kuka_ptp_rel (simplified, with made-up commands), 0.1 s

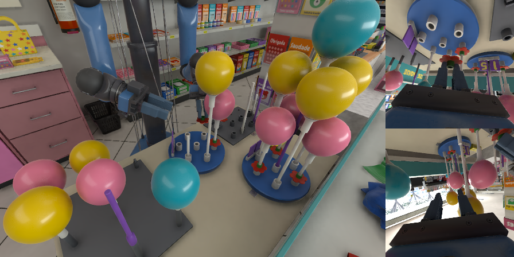R joints 3 16 107 59 -77 -49, 612 -53 1042, 50 81 -31, -85 52 0, 38. L joints -12 -6 128 2 -82 -3, 505 120 915, 63 -16 -76, 26 97 1, 17. Torso joints 646. Base. Camera 1042 -146 1314, -73 30 -62, 37 93 1

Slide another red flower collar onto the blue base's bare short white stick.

R: PTP_REL {A1 0.26, A2 -2.08, A3 2.53, A4 -2.57, A5 2.46, A6 2.43}
L: PTP_REL {A1 -3.94, A2 2.91, A3 -1.52, A4 -4.04, A5 -1.84, A6 5.28}
L: GRIP(0.4)
